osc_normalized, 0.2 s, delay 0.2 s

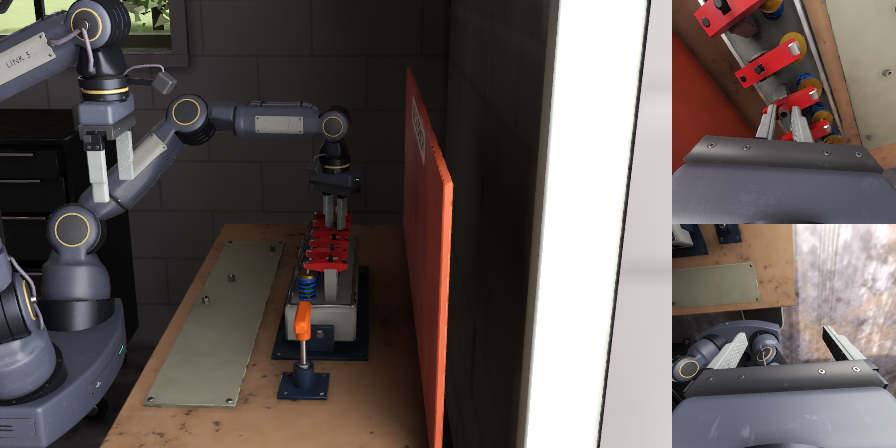R 309 -275 437, 0 0 -100, 0 -100 0, 110. L 605 303 186, 0 0 -100, -84 54 0, 22. Base. Camera 672 -1368 738, -4 95 -32, 100 4 -1

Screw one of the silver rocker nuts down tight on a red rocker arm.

[0.000, 0.000, 0.000, 0.000, 0.000, 0.000, -1.00, 0.002, 0.002, -0.002, 0.000, 0.001, 0.661, 0.61, 0.000, 0.000, 0.000]
